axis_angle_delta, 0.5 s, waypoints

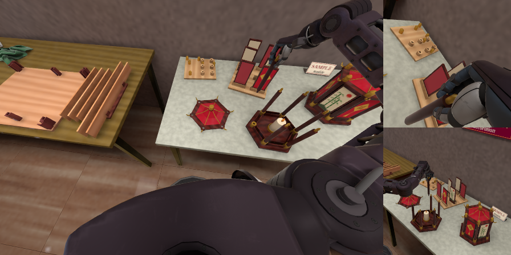R 494 -429 305, 0 0 -100, 100 2 0, 12, tips 13 25 104, 20 48 106, 5 50 105, -9 36 47, -18 35 43. Base. Camera 113 -17 628, 46 -10 -88, -21 -98 0

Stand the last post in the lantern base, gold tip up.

position: -10.2 1.9 -6.1; rotation: -0.01 -0.02 1.00 6.8; gripper: 0.0; thumb: 0.1 1.1 -0.2; index: -0.2 -0.7 -0.3; middle: 0.0 -0.4 -0.1; ring: 0.0 0.0 0.0; little: 0.0 0.0 0.0
base: 0.0 0.0 0.0
